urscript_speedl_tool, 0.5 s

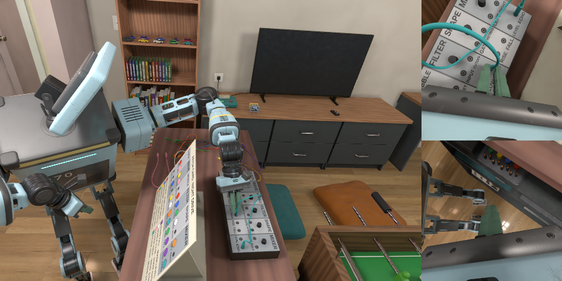R -376 721 612, 33 85 41, 78 1 -63, 0. L 136 708 635, 16 86 -49, -95 0 -31, 8. Base. Camera 781, 4 55 83, 100 -7 0

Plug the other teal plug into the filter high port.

speedl(in_tool([0.000, 0.000, 0.000, 0.00, 0.00, 0.00]), a=5) # right
rq_move(254) # right
speedl(in_tool([-0.011, 0.000, 0.017, 0.00, -0.06, 0.00]), a=5) # left
rq_move(255) # left
set_base([0.000, 0.000, 0.000])
